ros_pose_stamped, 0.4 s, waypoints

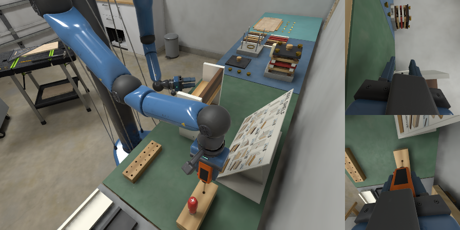R 682 -274 1033, 0 -1 -100, 100 1 0, 46. L 315 298 899, 80 59 2, 12 -20 97, 40. Base. Camera 779 -545 1557, -44 56 -70, 83 56 -7
right_pose: {position: {x: 0.6824, y: -0.2736, z: 1.0334}, orientation: {x: 0.704, y: 0.711, z: -0.002, w: 0.002}}
right_gripper: {position: 0.0461}
left_pose: {position: {x: 0.3153, y: 0.2979, z: 0.8987}, orientation: {x: 0.387, y: 0.582, z: 0.672, w: 0.244}}
left_gripper: {position: 0.0402}
base: {forward: 0.0000, left: 0.0000, turn_left: 0.000}

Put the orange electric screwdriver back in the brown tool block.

right_pose: {position: {x: 0.6820, y: -0.2733, z: 1.0126}, orientation: {x: 0.704, y: 0.711, z: 0.002, w: 0.000}}
right_gripper: {position: 0.0367}
left_pose: {position: {x: 0.3150, y: 0.2979, z: 0.8987}, orientation: {x: 0.387, y: 0.582, z: 0.672, w: 0.244}}
base: {forward: 0.0001, left: -0.0001, turn_left: 0.000}
